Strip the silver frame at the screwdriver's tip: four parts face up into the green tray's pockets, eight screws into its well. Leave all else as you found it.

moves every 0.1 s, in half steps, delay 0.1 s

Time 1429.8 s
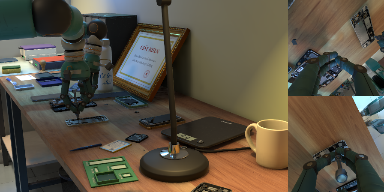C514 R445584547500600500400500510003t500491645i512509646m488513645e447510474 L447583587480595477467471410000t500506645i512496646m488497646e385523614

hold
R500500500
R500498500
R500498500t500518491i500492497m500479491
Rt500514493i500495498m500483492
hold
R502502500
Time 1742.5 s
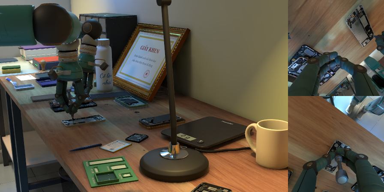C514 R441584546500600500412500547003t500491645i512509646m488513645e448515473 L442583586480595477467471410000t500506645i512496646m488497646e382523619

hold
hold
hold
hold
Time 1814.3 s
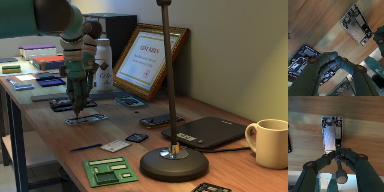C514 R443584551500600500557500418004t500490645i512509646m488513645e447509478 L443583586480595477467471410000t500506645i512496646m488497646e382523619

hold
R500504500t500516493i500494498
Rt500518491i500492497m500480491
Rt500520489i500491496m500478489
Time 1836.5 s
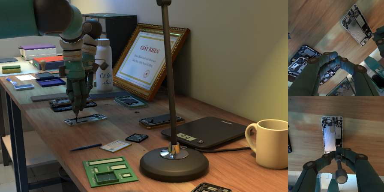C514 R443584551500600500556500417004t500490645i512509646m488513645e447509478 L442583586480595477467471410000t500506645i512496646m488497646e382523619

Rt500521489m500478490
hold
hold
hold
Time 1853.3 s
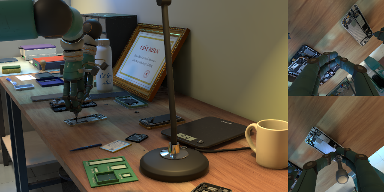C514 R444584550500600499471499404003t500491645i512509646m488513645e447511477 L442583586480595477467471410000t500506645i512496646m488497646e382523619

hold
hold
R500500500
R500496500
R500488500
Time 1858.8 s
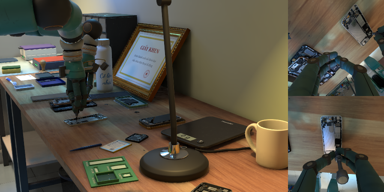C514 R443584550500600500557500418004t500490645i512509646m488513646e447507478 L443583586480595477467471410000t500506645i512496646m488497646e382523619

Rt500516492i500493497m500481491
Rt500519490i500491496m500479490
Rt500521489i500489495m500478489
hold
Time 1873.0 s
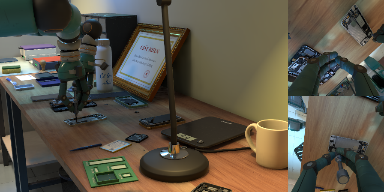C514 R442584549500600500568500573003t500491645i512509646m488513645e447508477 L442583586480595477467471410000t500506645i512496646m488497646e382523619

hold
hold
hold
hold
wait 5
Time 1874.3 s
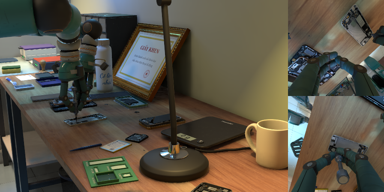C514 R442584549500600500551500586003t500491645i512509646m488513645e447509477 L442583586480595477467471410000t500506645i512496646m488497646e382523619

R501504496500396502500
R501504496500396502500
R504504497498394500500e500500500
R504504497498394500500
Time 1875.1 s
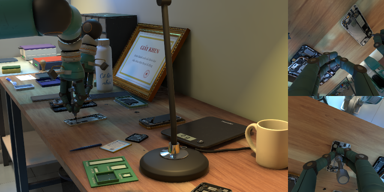C514 R443584548500600500415500553003t500491645i512509646m488513645e447510475 L443583586480595477467471410000t500506645i512496646m488497646e382523619

hold
hold
hold
hold
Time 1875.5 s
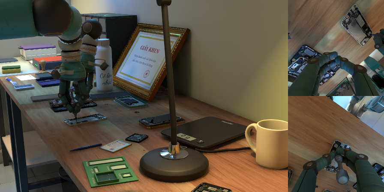C514 R443584548500600500413500549003t500491645i512509646m488513645e447510475 L442583586480595477467471410000t500506645i512496646m488497646e382523619

hold
hold
hold
hold
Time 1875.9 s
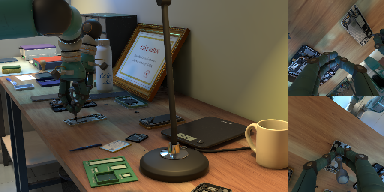C514 R443584548500600500413500549003t500491645i512509646m488513645e447510475 L442583586480595477467471410000t500506645i512496646m488497646e382523619

hold
hold
hold
R500502500e499490506
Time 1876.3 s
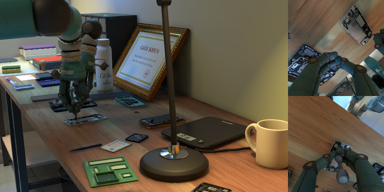C514 R443584548500600500413500549003t500491645i512509646m488513645e447510475 L442583586480595477467471410000t500506645i512496646m488497646e382523619

R500498500e500492500
hold
Rt500515492i500495498m500482492
R500500500t500514493
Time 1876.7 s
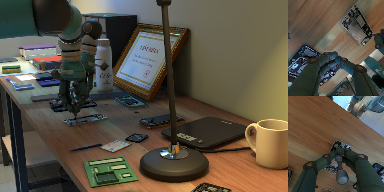C514 R443584548500600500413500549003t500491645i512509646m488513645e447509475 L443583586480595477467471410000t500506645i512496646m488497646e382523619

R500504500
hold
R500504500
Rt500517492i500493498m500481492
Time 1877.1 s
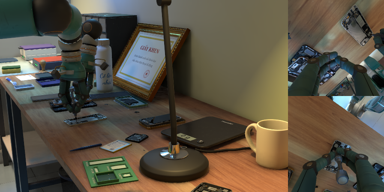C514 R443584548500600500413500549004t500490645i512509646m488513645e447509475 L442583586480595477467471410000t500506645i512496646m488497646e382523619

Rt500519490i500492497m500480491
Rt500521489i500490496m500478490
hold
hold
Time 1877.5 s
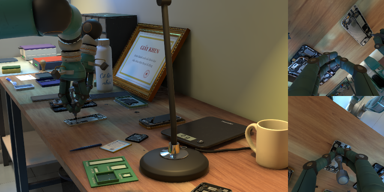C514 R443584548500600500413500549003t500491645i512509646m488513645e447509475 L442583586480595477467471410000t500506645i512496646m488497646e382523619

hold
hold
hold
hold
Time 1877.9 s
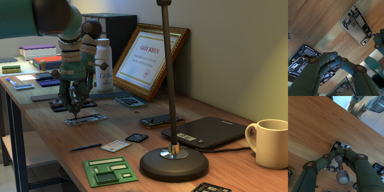C514 R443584548500600500413500549003t500491645i512509646m488513645e447509475 L442583586480595477467471410000t500506645i512496646m488497646e382523619

hold
hold
hold
hold
hold
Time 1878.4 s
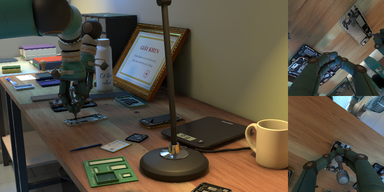C514 R443584548500600500413500549003t500491645i512509646m488513645e447509475 L442583586480595477467471410000t500506645i512496646m488497646e382523619

R500500498
R500496498
R500496500
Rt500515493i500494498m500481492
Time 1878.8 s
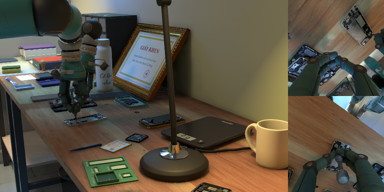C514 R443584548500600500413500549003t500491645i512509646m488513646e447509475 L443583586480595477467471410000t500506645i512496646m488497646e382523619

R498498500t500514493i500495498m500482492
R498500500
R498502500
R498504500
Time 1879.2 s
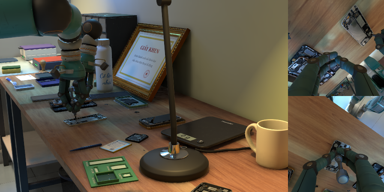C514 R442584548500600500413500549004t500490645i512509646m488513646e447509475 L443583586480595477467471410000t500506645i512496646m488497646e382523619

R500504500
R500504500
R500504500
R500506498
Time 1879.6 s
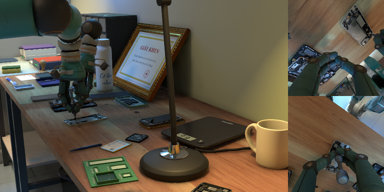C514 R442584548500600500413500549004t500490645i512509646m488513646e447509475 L442583586480595477467471410000t500506645i512496646m488497646e382523619

Rt500516492i500493497m500481491
Rt500519490i500491496m500479490
Rt500521489i500490495m500478489
hold
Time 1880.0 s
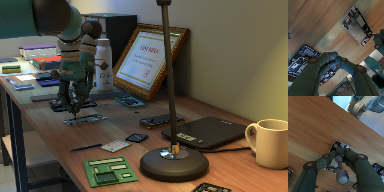C514 R442584548500600500413500549003t500491645i512509646m488513645e447509475 L442583586480595477467471410000t500506645i512496646m488497646e382523619

Ri500490496
hold
hold
hold
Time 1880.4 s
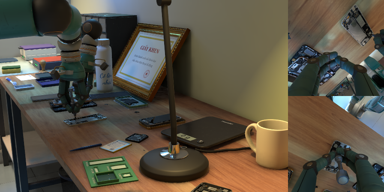C514 R442584548500600500413500549003t500491645i512509646m488513645e447509475 L442583586480595477467471410000t500506645i512496646m488497646e382523619

hold
hold
hold
hold
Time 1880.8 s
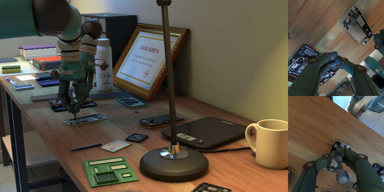C514 R442584548500600500413500549003t500491645i512509646m488513645e447509475 L442583586480595477467471410000t500506645i512496646m488497646e382523619

hold
hold
R500502500
R500498500
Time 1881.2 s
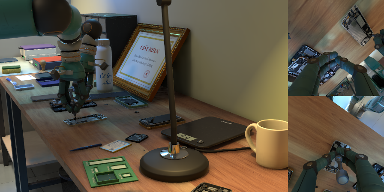C514 R442584548500600500413500549003t500491645i512509646m488513645e447509475 L442583586480595477467471410000t500506645i512496646m488497646e382523619

R500498498
Rt500518491i500492497m500479491
R500502498t500514493i500495498m500483492
hold
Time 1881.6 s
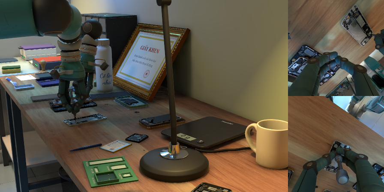C514 R442584548500600500413500549003t500491645i512509646m488513646e447509475 L443583586480595477467471410000t500506645i512496646m488497646e382523619

R502504500
hold
R500504500t500515493i500494498m500482492
Rt500518491i500492497m500480491
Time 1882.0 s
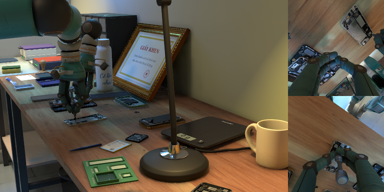C514 R442584548500600500413500549004t500490645i512509646m488513645e447509475 L442583586480595477467471410000t500506645i512496646m488497646e382523619

Rt500520490i500491496m500478490
Rt500521489i500490496
hold
hold
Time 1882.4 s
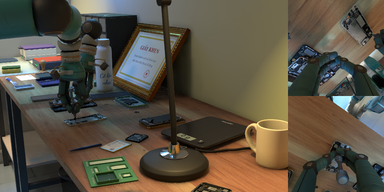C514 R442584548500600500413500549003t500491645i512509646m488513645e447509475 L442583586480595477467471410000t500506645i512496646m488497646e382523619

hold
hold
hold
hold
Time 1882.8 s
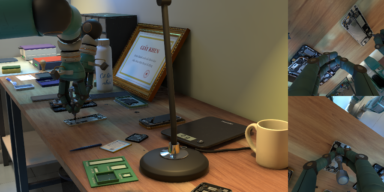C514 R442584548500600500413500549003t500491645i512509646m488513645e447509475 L442583586480595477467471410000t500506645i512496646m488497646e382523619

hold
hold
hold
hold
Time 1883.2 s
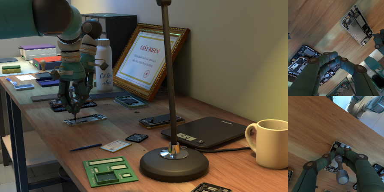C514 R442585548500600500413500549003t500491645i512509646m488513645e447509475 L442583586480595477467471410000t500506645i512496646m488497646e382523619

R500500500
R500498500
hold
Rt500515493i500494498m500481492
Rt500514493i500495498m500482492
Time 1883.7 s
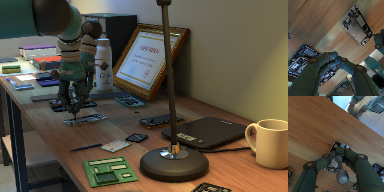C514 R442584548500600500413500549003t500491645i512509646m488513646e447509475 L443583586480595477467471410000t500506645i512496646m488497646e382523619

R500502500
R500504500
R500504500
Rt500515493i500494498m500481492
Rt500517491i500492497m500480491
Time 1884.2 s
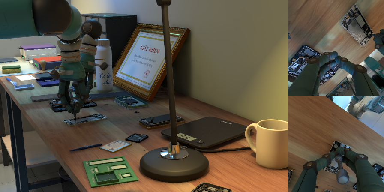C514 R442585548500600500413500549003t500491645i512509646m488513646e447509475 L442583586480595477467471410000t500506645i512496646m488497646e382523619

R500504500t500520490i500490496m500478490
Rt500521489i500489495m500477489
hold
Rt500520489
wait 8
R500500500
R500498500
Rt500518491i500492497m500479491
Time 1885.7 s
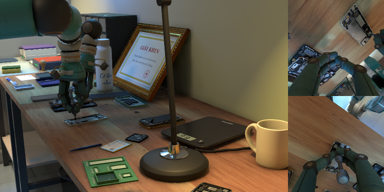C514 R442584548500600500413500549003t500491645i512509646m488513646e447509475 L442583586480595477467471410000t500506645i512496646m488497646e382523619

Rt500514493i500495498m500482492
R502502500
hold
R500504500
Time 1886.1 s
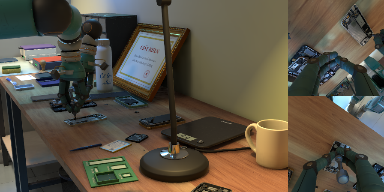C514 R442584548500600500413500549004t500491645i512509646m488513646e447509475 L443583586480595477467471410000t500506645i512496646m488497646e382523619

hold
R500504500t500515493i500494498
Rt500517491i500492496m500480490
Rt500519490i500490496m500478490
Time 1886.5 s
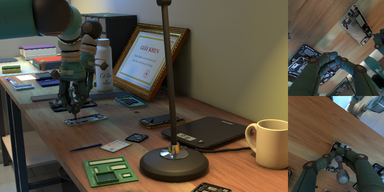C514 R442585548500600500413500549004t500491645i512509646m488513646e447510475 L442583586480595477467471410000t500506645i512496646m488497646e382523619

Rt500520489m500477489
Ri500490496
R500504498
hold
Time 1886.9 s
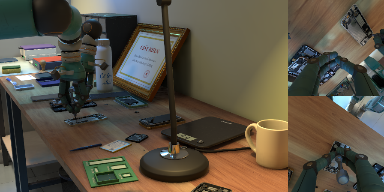C514 R442585548500600500413500549003t500491645i512509646m488513645e447510475 L442583586480595477467471410000t500506645i512496646m488497646e382523619

hold
hold
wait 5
R500500500
R500496500
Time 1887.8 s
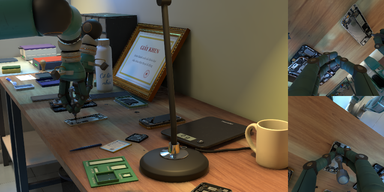C514 R442585548500600500413500549003t500491645i512509646m488513645e447510475 L442583586480595477467471410000t500506645i512496646m488497646e382523619

R500494500
R500496500t500515493i500494498m500481492
Rt500514493i500495498m500482492
R502500502
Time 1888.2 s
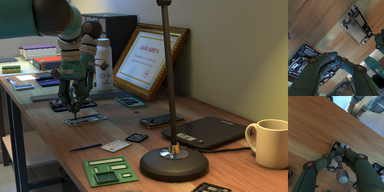C514 R442584548500600500413500549004t500491645i512509646m488513646e447509475 L443583586480595477467471410000t500506645i512496646m488497646e382523619

R502502502
R500504502
R500504500
R500504500
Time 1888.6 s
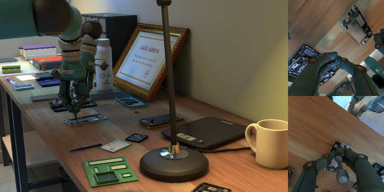C514 R443584548500600500413500549004t500490645i512509646m488513646e447510475 L443583586480595477467471410000t500506645i512496646m488497646e382523619

hold
R500506500t500515493i500494498
Rt500517492i500492497m500480491
Rt500519490i500490496m500478490
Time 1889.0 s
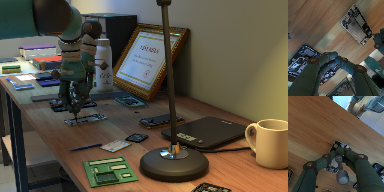C514 R443584548500600500413500549003t500491645i512509646m488513646e447510475 L442583586480595477467471410000t500506645i512496646m488497646e382523619

Rt500520489m500477489
hold
hold
hold
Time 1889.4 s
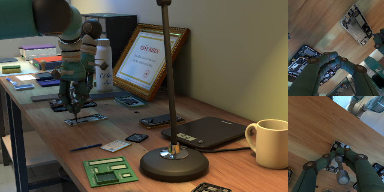C514 R443585548500600500413500549003t500491645i512509646m488513645e447510475 L442583586480595477467471410000t500506645i512496646m488497646e382523619

hold
hold
hold
hold
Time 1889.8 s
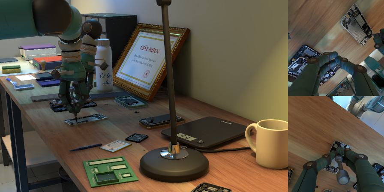C514 R443585548500600500413500549003t500491645i512509646m488513645e447510475 L442583586480595477467471410000t500506645i512496646m488497646e382523619

hold
hold
hold
R502506500498470500500
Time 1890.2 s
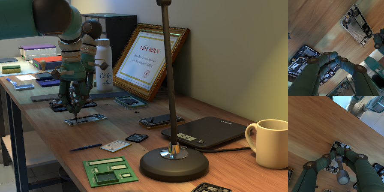C514 R443585548500600500413500549003t500491645i512509646m488513645e447510475 L442583586480595477467471410000t500506645i512496646m488497646e382523619

R504504499498438500500e499496504
R504504499500416500500
R504504501500404500500
R502504502498398500500t500518491i500492496m500479490
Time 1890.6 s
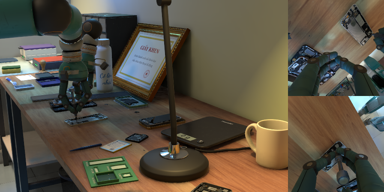C514 R443585548500600500400500505003t500491645i512509646m488513645e447509475 L443583586480595477467471410000t500506645i512496646m488497646e382523619

R502504502498396500500t500520489i500490495m500477489e500502502
R503504504500396500500
R503504504500396500500i500490496
R501504504500394500500e500502502
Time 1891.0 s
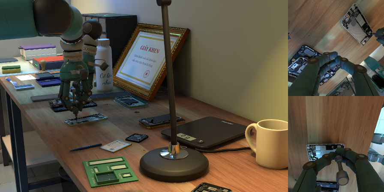C514 R444585549500600500424500435003t500491645i512509645m488513645e447510476 L442583586480595477467471410000t500506645i512496646m488497646e382523619

R500504502498402500500
R500504502498438500500
hold
hold
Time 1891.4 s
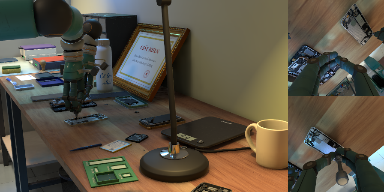C514 R444585550500600499471499404003t500491645i512509646m488513645e447511477 L442583586480595477467471410000t500506645i512496646m488497646e382523619

hold
hold
hold
hold
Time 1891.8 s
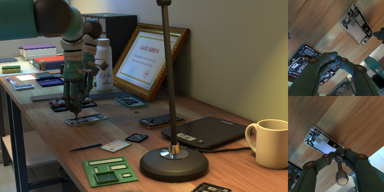C514 R444585549500600499471499404003t500491645i512509646m488513645e447511477 L442583586480595477467471410000t500506645i512496646m488497646e382523619

hold
hold
hold
hold
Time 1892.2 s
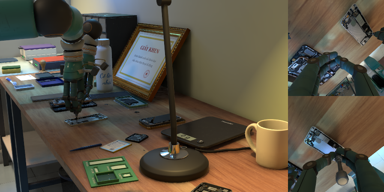C514 R444585549500600499471499404003t500491645i512509646m488513645e447511477 L442583586480595477467471410000t500506645i512496646m488497646e382523619

hold
hold
R500500500
R500494500
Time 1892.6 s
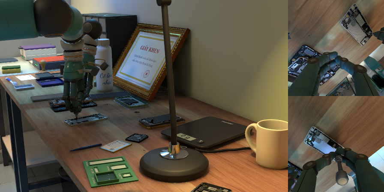C514 R444585549500600499471499404003t500491645i512509646m488513645e447511477 L442583586480595477467471410000t500506645i512496646m488497646e382523619

R500486500
R500480500502506500500t500515493i500494498m500481491
R502486498502542500500t500513494i500495499m500482492
R501496496500580500500i500495498e499492496
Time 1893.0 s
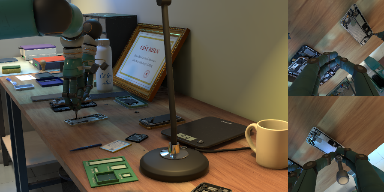C514 R444582549500600500466500406003t500491645i512509646m488513646e447510476 L443583586480595477467471410000t500506645i512496646m488497646e382523619

R499500496500600500500
R498500498500602500500t500516492i500493497m500480491
R497502496500604500500t500519490i500491496m500479489e500494498
R497500496500604500500t500521489i500490496m500477489
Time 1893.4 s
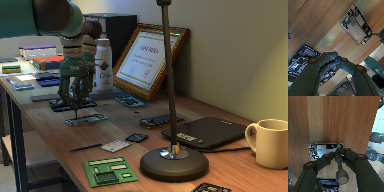C514 R444582549500600500408500461003t500490645i512509646m488513646e447508476 L443583586480595477467471410000t500506645i512496646m488497646e382523619

R496498499500604500500
R496500499500602500500e500496498
R496500499500602500500t500520489
R496500501500604500500
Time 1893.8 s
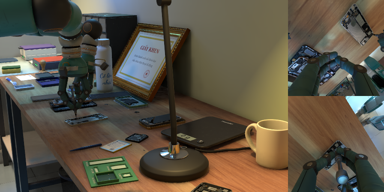C514 R443582548500600500406500534003t500491645i512509646m488513645e447507475 L443583586480595477467471410000t500506645i512496646m488497646e382523619

R496500501500604500500e500496500
R498500500500604500500
R498498502502604500500e499492504
R497498505502604500500
